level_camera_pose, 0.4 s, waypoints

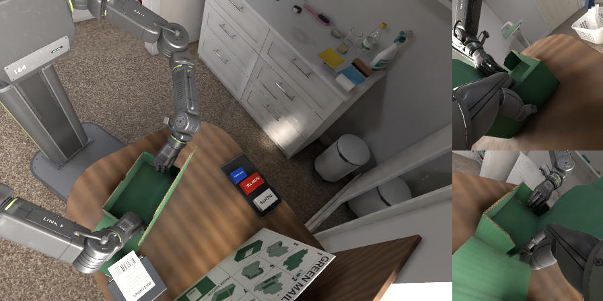R -115 840 170, 2 100 3, 53 -3 85, 0, tips 12 32 104, 18 40 104, 4 45 105, -11 50 103, -23 55 92. L -50 865 393, -7 99 -10, 56 12 82, 3, tips 13 -29 104, 16 -45 106, 5 -44 105, -10 -42 103, -23 -40 91. Base. Camera 888, 19 86 48, 98 -22 0
R471710293502600503553497585000t500500500i500500500m500500500r500500500l500500500 L487716348493599490556512582003t500500500i500500500m500500500r500500500l500500500 B500500500

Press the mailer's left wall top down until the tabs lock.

R471710293502600503553497584000t506530483i498485491m500490495r501493497l500498500 L488717348493599490555512582000t500467483i500519491m500513492r500504498l502502499
